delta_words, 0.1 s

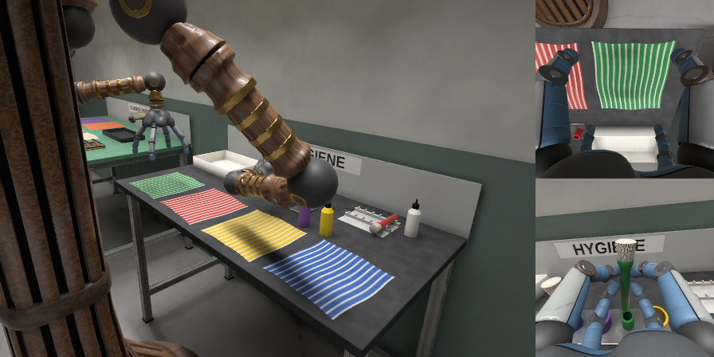R 103 376 1197, 70 3 71, 45 76 -47, 26, tips 0 -23 177, 24 2 177, 2 22 178, -21 -3 178. L -450 360 1361, 0 100 0, -100 0 1, 195, tips 0 110 179, 110 0 179, 0 -110 179, -110 0 179. Base. Camera 529, 1 33 94, 100 -2 0

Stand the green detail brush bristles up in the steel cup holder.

R left 2 down 10 tipnear 1 tipright 4 close 15t502511494i487490493m488483490r515511492 L right 0 B500500500
